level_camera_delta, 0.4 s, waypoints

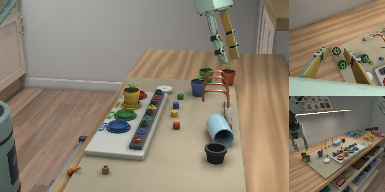R 295 430 1465, 28 93 -25, -66 0 -75, 65. Base. Camera 1412, 0 37 93, 100 1 0

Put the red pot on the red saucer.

R499546500500500500500 B500500500
